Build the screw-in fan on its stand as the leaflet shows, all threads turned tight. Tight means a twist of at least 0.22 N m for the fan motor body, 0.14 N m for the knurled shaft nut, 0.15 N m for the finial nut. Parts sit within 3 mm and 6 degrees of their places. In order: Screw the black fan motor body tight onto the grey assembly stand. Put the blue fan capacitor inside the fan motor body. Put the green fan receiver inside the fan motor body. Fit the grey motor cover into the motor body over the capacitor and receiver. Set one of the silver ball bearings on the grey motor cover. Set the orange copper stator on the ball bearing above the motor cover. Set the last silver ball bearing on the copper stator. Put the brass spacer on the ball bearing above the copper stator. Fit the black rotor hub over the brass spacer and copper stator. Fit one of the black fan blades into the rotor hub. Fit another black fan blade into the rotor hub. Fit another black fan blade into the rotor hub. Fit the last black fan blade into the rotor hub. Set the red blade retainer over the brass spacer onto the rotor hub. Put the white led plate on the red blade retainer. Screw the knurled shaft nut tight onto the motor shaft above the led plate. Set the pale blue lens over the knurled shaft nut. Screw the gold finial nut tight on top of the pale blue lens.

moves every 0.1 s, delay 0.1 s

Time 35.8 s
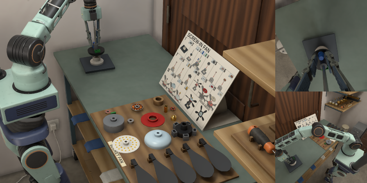C533 R437751758504600491594500534034e423653682

R500495500
R500487500
R500474500
R500464500
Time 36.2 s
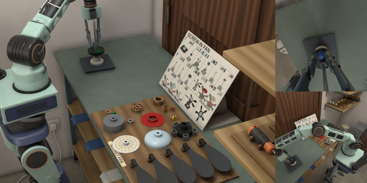C533 R437749758504599491594500534034e423651681

R500458500
R500458500
R499457500
R500457500
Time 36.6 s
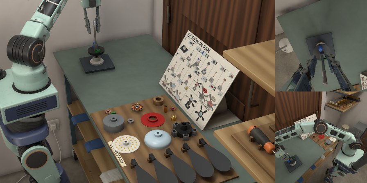C533 R437731758504600491594499534034e421645679

R501457498500502501500
R501458495500504501500
R504465483501512500500
R508475467502522500500
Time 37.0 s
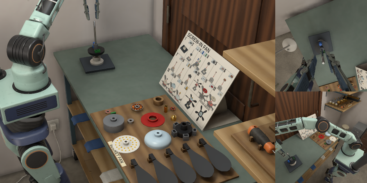C533 R437712757503600491595500531034e420639676

R512493453503530500500
R513511445504536500500
R513522444504537500500
R513524443504538499500
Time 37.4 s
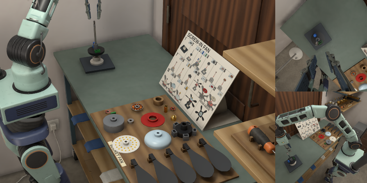C533 R442708739500600496599499489034e421619658

R512524444504537499500
R512525444503537498500
R513525444502537497500
R513525443502538497500
